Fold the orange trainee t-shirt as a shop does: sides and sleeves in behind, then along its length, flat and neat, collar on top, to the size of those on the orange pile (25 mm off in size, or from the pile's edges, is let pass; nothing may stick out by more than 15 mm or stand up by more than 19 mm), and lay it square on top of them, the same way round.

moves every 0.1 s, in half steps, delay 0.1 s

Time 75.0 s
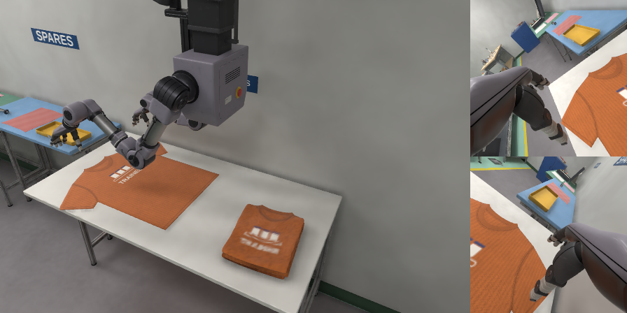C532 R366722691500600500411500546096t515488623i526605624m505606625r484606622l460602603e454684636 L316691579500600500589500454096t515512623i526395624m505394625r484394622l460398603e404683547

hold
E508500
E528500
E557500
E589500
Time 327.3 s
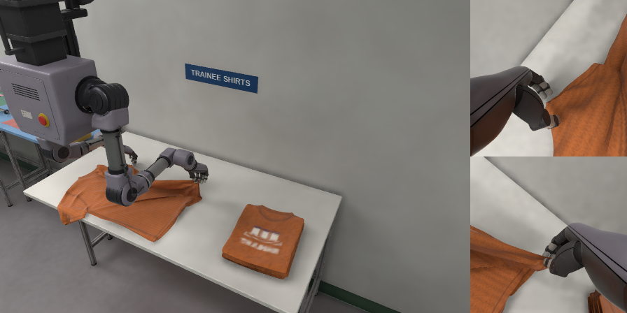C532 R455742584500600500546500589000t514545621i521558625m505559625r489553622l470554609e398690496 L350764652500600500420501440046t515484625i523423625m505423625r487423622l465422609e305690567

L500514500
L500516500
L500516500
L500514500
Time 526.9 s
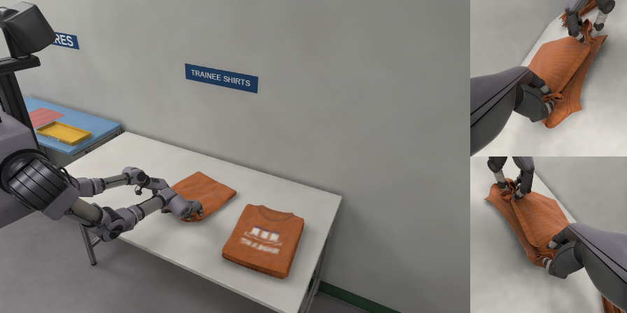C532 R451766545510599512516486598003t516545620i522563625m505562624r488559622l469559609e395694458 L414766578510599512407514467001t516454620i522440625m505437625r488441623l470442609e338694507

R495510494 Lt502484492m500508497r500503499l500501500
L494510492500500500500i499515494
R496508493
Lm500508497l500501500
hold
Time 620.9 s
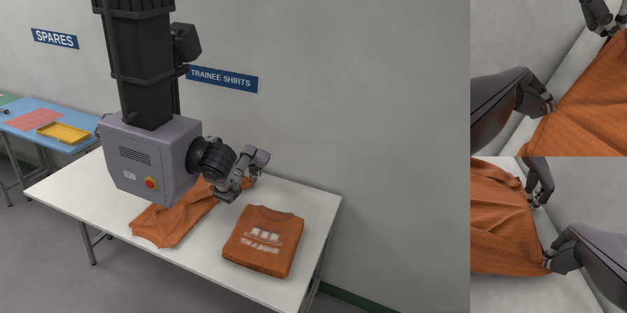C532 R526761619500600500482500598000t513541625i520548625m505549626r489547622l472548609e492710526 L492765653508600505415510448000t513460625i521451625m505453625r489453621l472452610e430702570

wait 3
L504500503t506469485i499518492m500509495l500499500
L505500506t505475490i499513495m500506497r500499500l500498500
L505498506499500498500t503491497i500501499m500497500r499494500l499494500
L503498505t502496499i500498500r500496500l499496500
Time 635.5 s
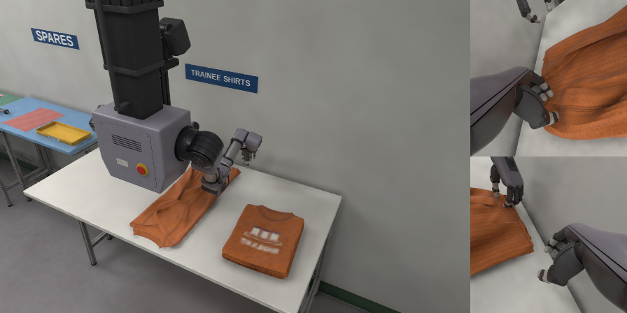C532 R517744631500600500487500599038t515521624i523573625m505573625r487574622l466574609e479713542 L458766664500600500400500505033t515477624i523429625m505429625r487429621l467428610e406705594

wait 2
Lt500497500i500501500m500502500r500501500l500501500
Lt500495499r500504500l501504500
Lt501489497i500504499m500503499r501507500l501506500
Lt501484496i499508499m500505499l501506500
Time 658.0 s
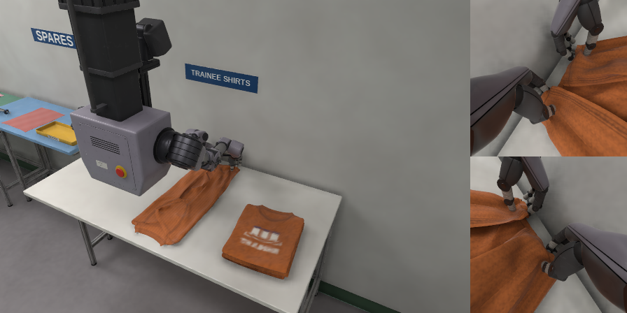C532 R498767651500600500495500600014t516536623i522564625m505565625r488564622l468566609e471692558 L467767668499600500416499446013t515464623i522436625m505435625r488435622l468435609e408693590

R498508492t499493502i500500501m500499501r500499500l500499500 Li500499500m500501500r500501500l500501500
Rt500500501i500499500m500499500r500496500l501496500 Lt500509502i500501500r500502500
Rt500507498i500496499m500498499r500495500l501495500 L496510493t500499501r500503500l501504500
R496508493t501511497i500494498m500496498r500495500l501495500 Lt501491498i500505499m500502499r500505500l501505500
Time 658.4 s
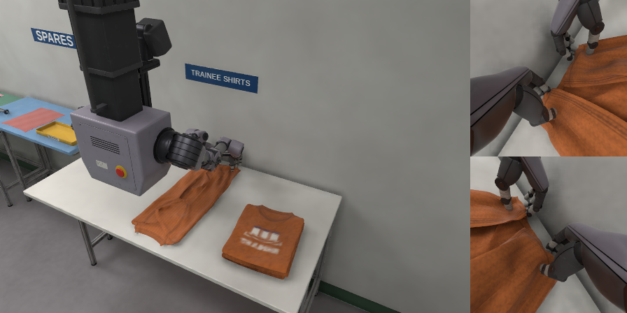C532 R498767651500600499495501600018t515533624i522565625m505565626r488563622l468564609e471693558 L467767668499600500416499446019t515469624i522435625m505435625r488435622l468435609e408692590

Rt500507498i500496499m500498499 L495508494t502483495i499508497m500504498
Rt500502500i500499500 L496508493t502485496i499507498
R499504498t500501500i500499500m500499500 Lt502489496i500506498m500503499
Rt501508498i500496499m500497500 Lt502489495i499507498m500504499r500501500l500501500
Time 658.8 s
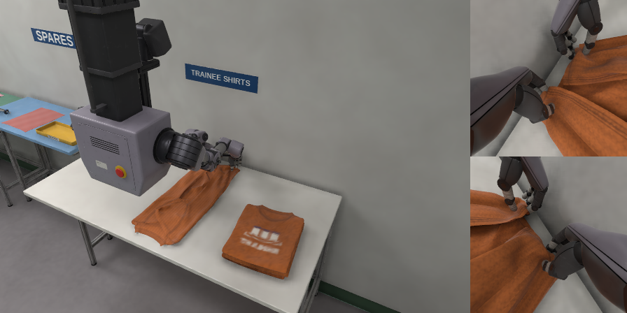C532 R498768651500600499495501600007t515540622i522561624m505562624r488559622l469560609e471693557 L467767667499600499416498446003t516457621i522440624m505438624r488440622l469439609e408693590

Rt501511496i500494498m500496499 Lt502489496r500502500
Rt501509497r500499500l500499500 L499506498t501492497i500506498l500501500
Rt501504498i500496499r500498500l500498500 Lt501493498i500505499m500503500r500502500l500502500
Rt500501500i500498500m500499500 L498508496t501496499i500504499m500502500
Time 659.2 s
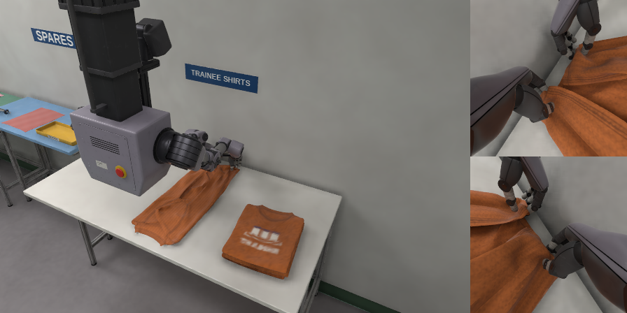C532 R498768651500600499495501600002t516543621i522560624m505560624r488559622l469560609e471693557 L467768667499600499416499446001t516456621i522441624m505439624r488441622l469440609e408693590

Rt500503499i500497500 Lt501494498i500505499m500503500
R498506496t501511496i499493498m500497499 L498506496t501488496i499508498m500504499r500501500l500501500
Rt502518492i499490496m500495498 Lt502484493i499510497m500505498
Rt503520491i499488496m500494498r500499500l500499500 L498508496500500500500t503481491i499513496m500507498r500502500l500501500
Rt503520490i499487495m500493498 Lt503480490i499514495m500507497l500501500
Rt503521490r500499500 L497506495m500507497r500502500l500501500
Ri499486495r500499500l500499500 Lt503479489i499514494m500507497l500502500
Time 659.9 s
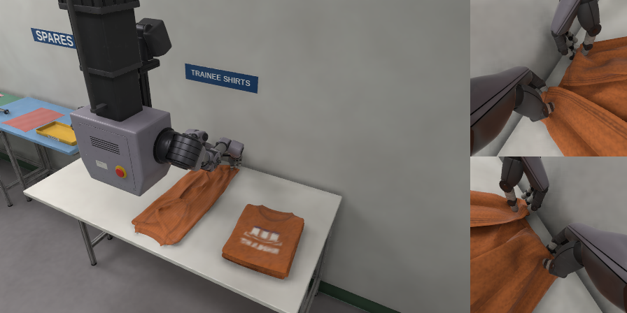C532 R498768651500600499495501600001t516544621i522559624m505559624r488557622l470558609e471693557 L467767667499600500416499446000t516456621i522441625m505441624r488444622l470443609e408693590

Rm500493497r500499500 Lt503479490
Rr500499500l500499500 Li499515494m500508497r500501500
R498506496t503522489m500492497r500499500l500499500 L498508496
hold
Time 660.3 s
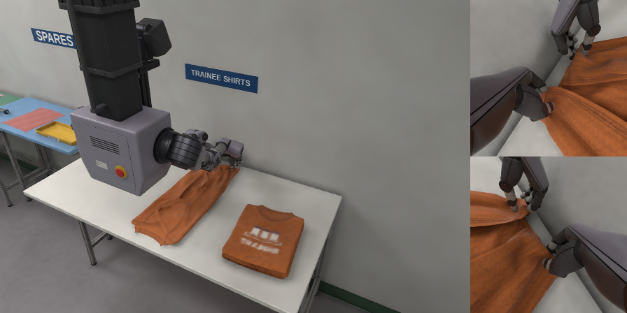C532 R498768651500600499495501600000t516544622i522559624m505559625r488556622l470557609e471693557 L467767667499600500416499446000t516456621i522441625m505441625r489445622l470444609e408693590

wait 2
R498504496i499485495r500499500
hold
Rl500499500
Rt503523489i499485494m500492497
Rr500499500
hold
Rm500491496 L497506495
R498498496i499484494 L497500495
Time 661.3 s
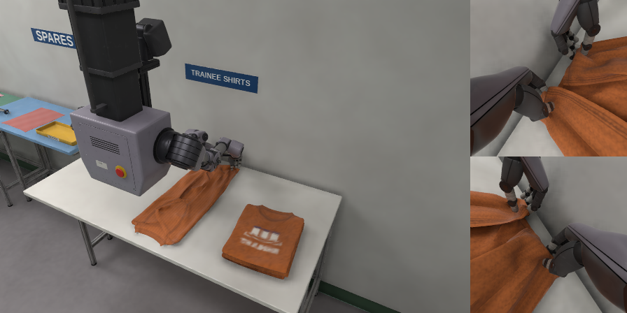C532 R498767651500600499495501600000t516544622i522559625m505559625r489554622l470555609e471693557 L467767667499600500416499446000t516456621i522441625m505441625r489445622l470444609e408693590

R500486496500500500500 L497488495r500501500
R500476496l500499500 L497478495500500500500t503479489i499516494
R498470496502500499500 L498470496m500508497l500501500
R498466496502498499500 L498466496500502500500
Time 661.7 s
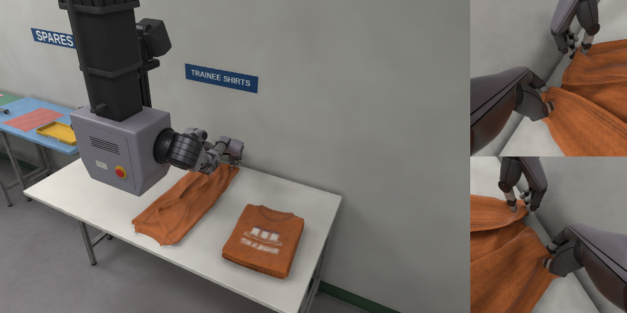C532 R498763650500600500495500600000t516544622i522559625m505559625r489554622l470555609e469697555 L466763666499600500416499446000t516456621i522440625m505442625r489446622l470445609e407697587

R497462495500496500500 L495464496500504500500t503478489
R498462492500494500500 L496462493500504500500
R498460492500494500500 L495458491500506500500
R497458490498494501500 L495458489500506500500r500501500
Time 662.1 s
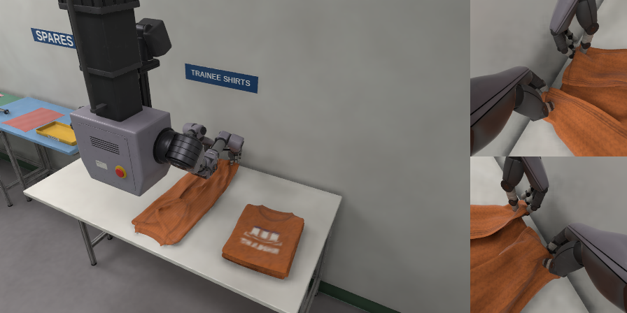C532 R497755648500600500492500600000t516544622i522559625m505559625r489554622l470554609e466700552 L465755665500600500414500448000t516455622i522440625m505442625r489446622l470445609e407700584

R497456490 L495458489500506500500
R495460487500494500500 L494460488498506501500
R494460483500490500500 L493460486498508501500
R492458484500488500500 L490458485500510500500
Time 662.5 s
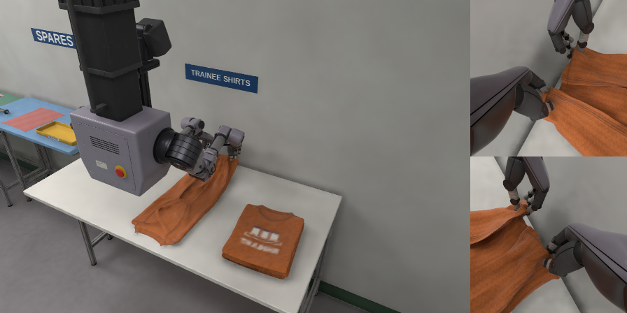C532 R496745645500600500487500599000t516544622i522559625m505559625r489554622l470554609e464701551 L464746662500600500412500453000t516455622i522440625m505442625r489447622l470445609e407702581

R493458486498490501500t503523488 L490458485500512500500
R494458483498490501500 L492458484498512501500
R493460481500490500500 L494460483498510501500
R495472487500492500500 L495470489500508500500
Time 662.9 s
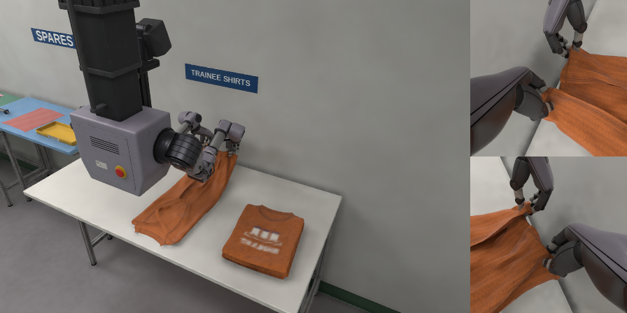C532 R495736641500600500479500598000t516544622i522559625m505559625r489554622l470554609e463702550 L462736658499600500408500460000t516455622i522440625m505442625r489447622l470445609e407702579

R497488495 L497488495
hold
hold
hold
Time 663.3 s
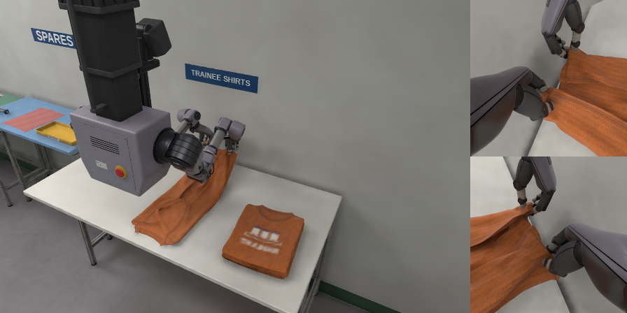C532 R494735641500600500478500597000t516544622i522559625m505559625r489554622l470554609e463702550 L462735658500600500408500462000t516455622i522440625m505442625r489447622l470445609e407703579

hold
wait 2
R503490496 L496490497
R503480492 L494480496
R502474490500498500500 L491474496497500499500i499517493
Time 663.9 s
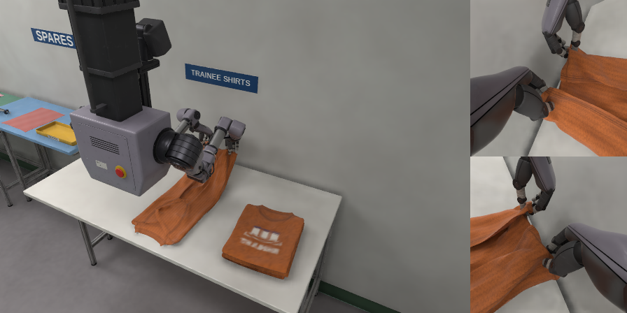C532 R495733640500600500478500597000t516544622i522559625m505559625r489554622l470554609e463702550 L461733657500600500408500462000t516455622i522440625m505442625r489447622l470445609e407703579

R502474490 L491474496497502499500
R504474491 L491474496
R504476491498498501500 L491476496
R503476489 L491476496
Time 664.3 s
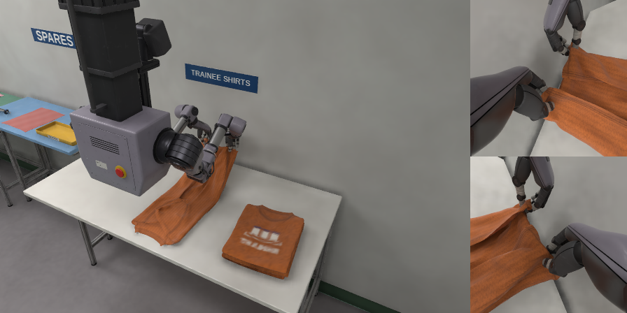C532 R495727638500600500476500597000t516544622i522559625m505559625r489554622l470554609e463702550 L459727656500600499407500462000t516455622i522440625m505442625r489447622l470445609e407703579

R504476491 L492476497
R502486495 L495486498
Rr500499500
L498500501
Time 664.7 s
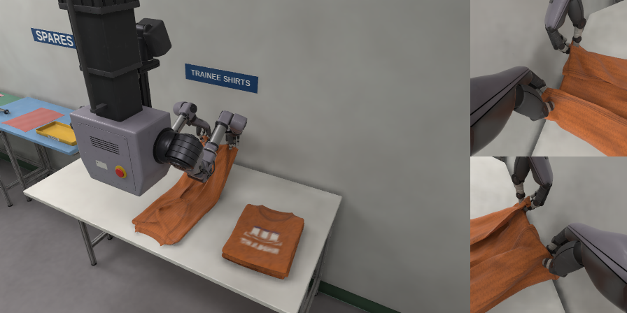C532 R495724637500600500476500597000t516544622i522560625m505559625r489553622l470554609e463702550 L458724655500600499407500462000t516455621i522440625m505442625r489447622l470445609e407702579

hold
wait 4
B495500500
B487500500
B477501500
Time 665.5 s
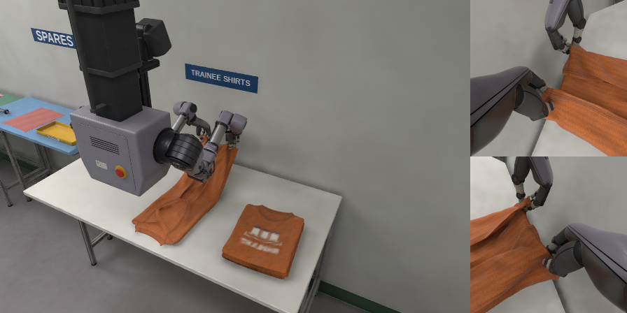C532 R495724636500600500476500597000t516544622i522560625m505559625r489553622l470554609e462702548 L458724655500600499407500463000t516455621i522440625m505442625r489447622l470445609e406702577

B469501500
B461501500
B454501500
B446501500
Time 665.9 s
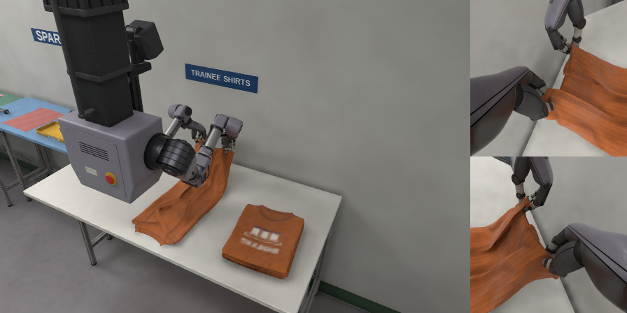C532 R488724623500600500476500597000t516544622i522560625m505559625r489553622l470554609e454702534 L451724642500600499407500463000t516455621i522440625m505442625r489447622l470445609e398702563

R499504494 B442501501
B436502501
B434502500
B432502500
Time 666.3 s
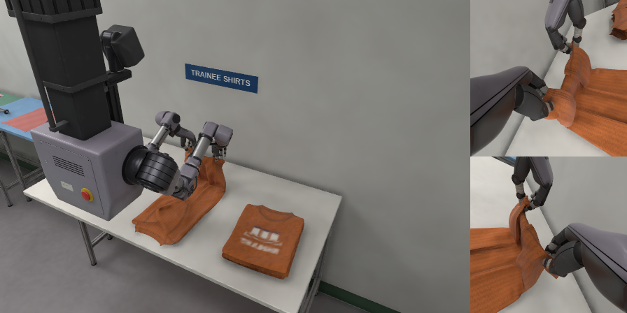C532 R475724600500600500476500597000t516544622i522560625m505559625r489553622l470554609e441702510 L438724619500600499407500462000t516455621i522440625m505442625r489447622l470445609e385702539

B431501500
B429501500
B432502501
B433502501
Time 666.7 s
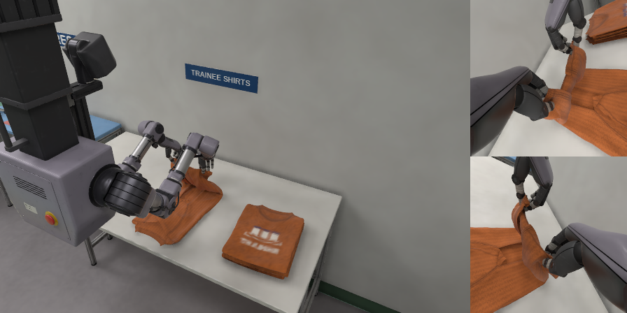C532 R461724573500600500476500597000t516544622i522560625m505559625r489553622l470554609e427702484 L424724592500600499407500462000t516455621i522440625m505442625r489447622l470445609e370702513

B437502500
B441501500
B447501500
B454501500
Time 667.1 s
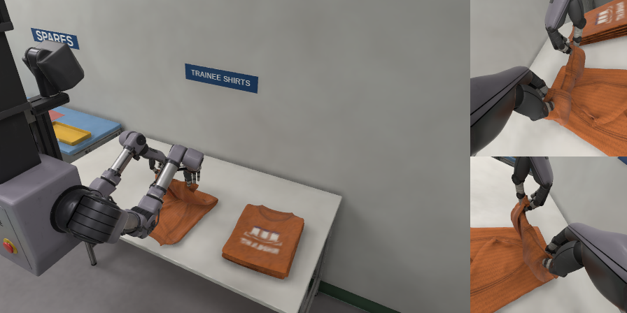C532 R447724549500600499476500597000t516544622i522560625m505559625r489553622l470554609e415702461 L410724568500600499407500462000t516455621i522440625m505442625r489447622l470445609e358702490

B460501500
B469501500
B477501500
B486500500
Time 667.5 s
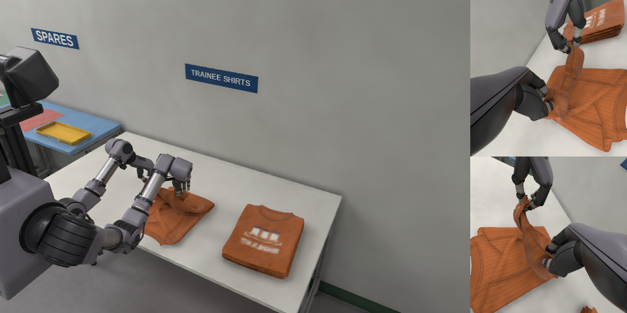C532 R440724535500600500476500597000t516544622i522560625m505559625r489553622l470554609e408702449 L403724554500600499407500462000t516455621i522440625m505442625r489447622l470445609e351702478

hold
hold
hold
hold
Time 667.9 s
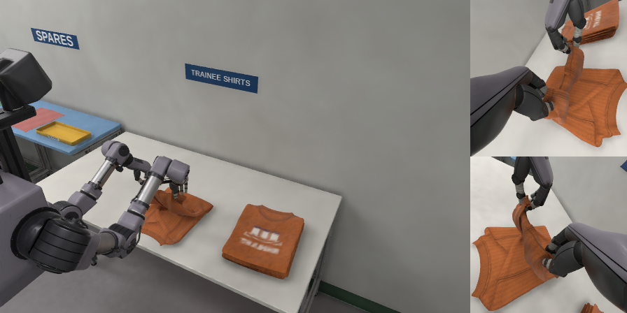C532 R439724534500600500476500597000t516544622i522560625m505559625r489553622l470554609e407702448 L402724553500600499407500462000t516455621i522440625m505442625r489447622l470445609e351702476

hold
hold
hold
R500500500 L500500500
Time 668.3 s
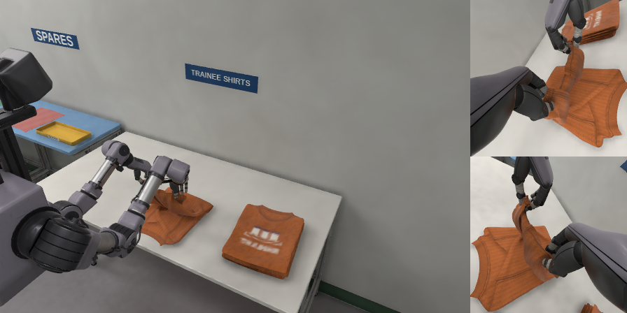C532 R439724534500600500476500597000t516544622i522560625m505559625r489553622l470554609e407702448 L402724553500600499407500462000t516455621i522440625m505442625r489447622l470445609e351702476

R502496504503500501500 L502496504501500497500
R509486513513502503500 L506486517505500488500
R514476524520502503500 L510476529509498482500
R516474528522502504500 L512474532510498479500
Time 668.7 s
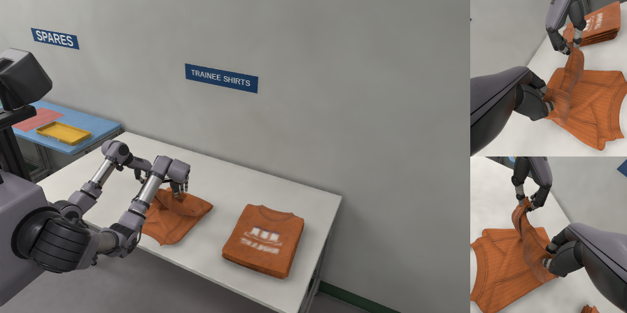C532 R440722536498600506477494597000t516544622i522560625m505559625r489553622l470554609e409702447 L403722555506600501408506462000t516455621i522440625m505442625r489447622l470445609e349702478

R517474525523502506500 L512474532510498479500
R517476525523504506500t503523488 L512474532511498478500
R518474527525504505500 L512474532511498477500m500508496
R515476526524502503500 L512476532509498478500
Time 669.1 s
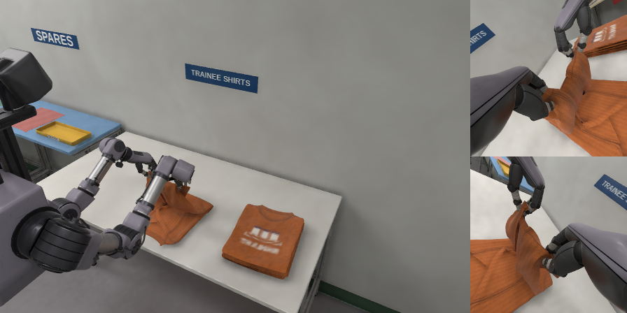C532 R443716542495597522479477595000t516544622i522560625m505559625r489553622l470554609e413703446 L407716562521597509410523462000t516455621i522440625m505442625r489447622l470445609e346702481

R515478526522502504500 L514478531510496479500
R517482525521504505500 L513480529511496481500
R517484525520504503500 L513484529509496482500
R515484526520504503500 L513484529509496482500
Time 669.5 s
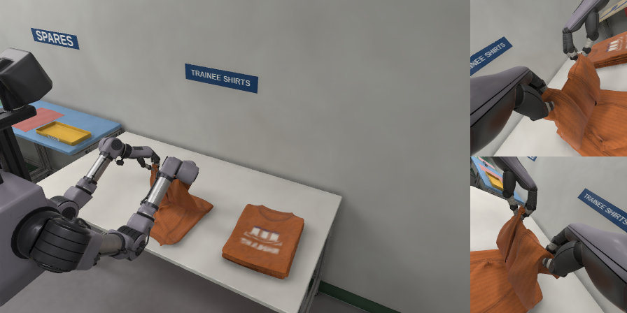C532 R446711548492592537482462591000t515545622i522560626m505559625r489553622l470554609e416703445 L410711568535592516416538462000t516455621i522440625m505442625r489447622l470445609e344702483

R515484526520504503500 L511484530509496482500
R515486526520504503500 L512486528509496482500
R515486526520504503500 L512488528509496482500
R515486526520502503500 L513488529510498484500
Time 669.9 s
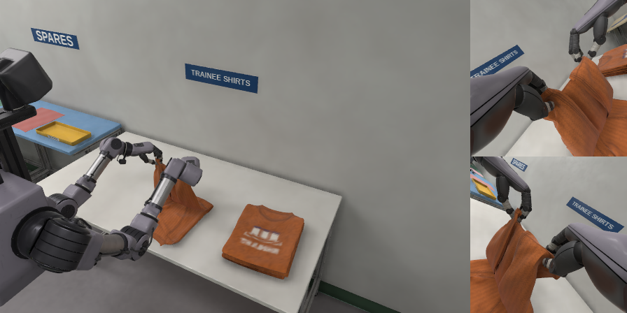C532 R449708555491586550485449585000t515545622i522560626m505559625r489553622l470554609e419702445 L414708575546586522423551463000t516455621i522440625m505442625r489447622l470445609e342701486

R515486526520502503500 L513486529510498484500
R515486526520504503500 L513484529509496482500
R513490520517504503500 L510488524506496486500
R507494510
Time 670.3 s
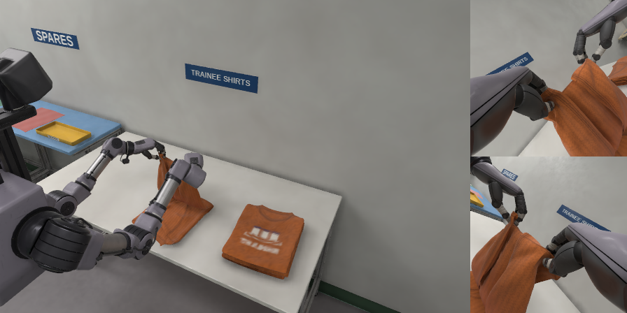C532 R452704561491578562489437577000t515545622i522560626m505559625r489553622l470554609e421701446 L417704581556578529430563465000t515455621i522440625m505442625r489447622l470445609e341699489

L502498504501500497500
hold
hold
hold
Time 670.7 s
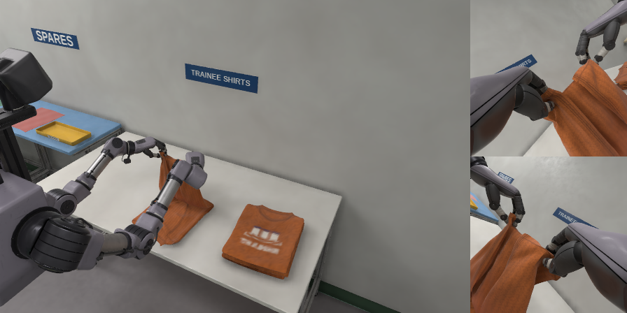C532 R453704561491577564489436576000t515545622i522560626m505559625r489553622l470554609e422701446 L417704582557577529432564465000t515455621i522440625m505442625r489447622l470445609e341699489

R500500500
hold
hold
hold
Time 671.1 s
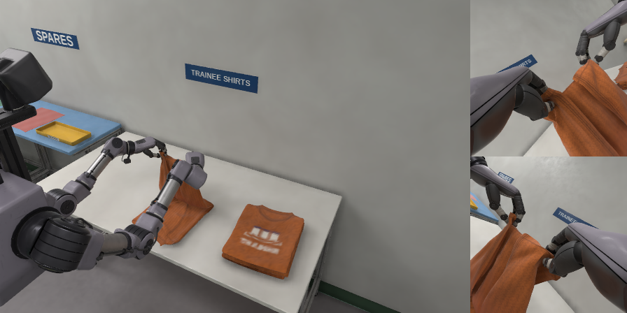C532 R453704561491577564489436576000t515545622i522560626m505559625r489553622l470554609e422701446 L417704582557577529432564465000t515455621i522440625m505442625r489447622l470445609e341699489

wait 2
B504500500
B515500500
B531500500
B543500500
B547500500
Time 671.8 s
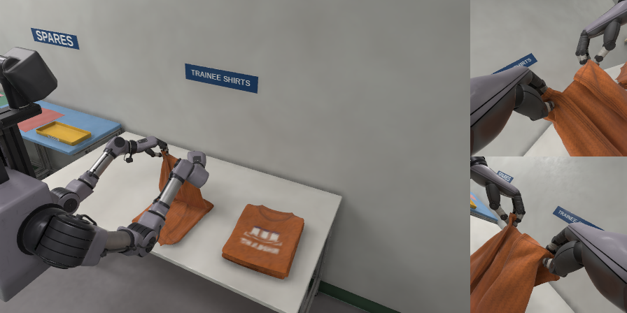C532 R457704569491577564489436576000t515545622i522560626m505559625r489553622l470554609e427701456 L421704589557577529432564465000t515455621i522440625m505442625r489447622l470445609e346699499

B544499500
B532499500
B514500500
hold
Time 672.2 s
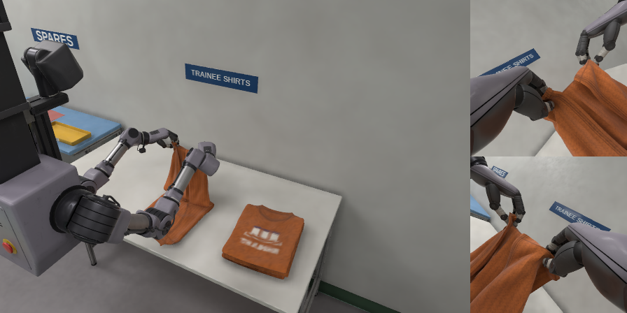C532 R465703585491576564489435576000t515545622i522560626m505559625r489553622l470554609e433701468 L430703605557576529432565465000t515455621i522440625m505442625r489447622l470445609e353699512

hold
hold
hold
hold
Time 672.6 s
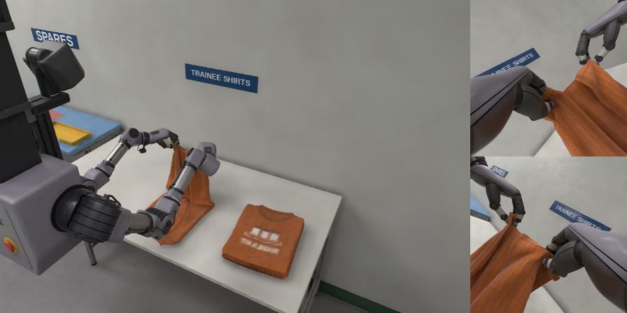C532 R464704584491577564489436576000t515545622i522560626m505559625r489553622l470554609e433701468 L429704604557577529432564465000t515455621i522440625m505442625r489447622l470445609e353699511

hold
hold
hold
hold
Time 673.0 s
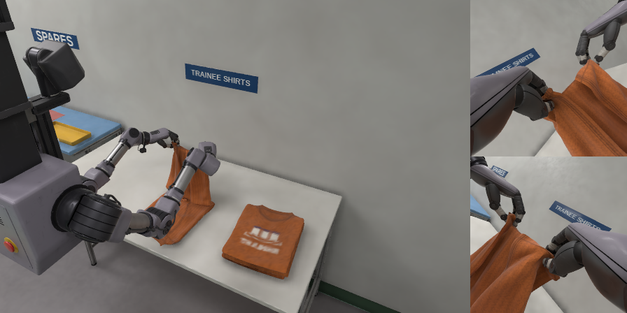C532 R464704584491577564489436576000t515545622i522560626m505559625r489553622l470554609e433701468 L429704604557577529432564465000t515455621i522440625m505442625r489447622l470445609e353699511

R500478500 L500478500
R501456502 L501456502
R503444505 L502444504
R502448504 L502448504
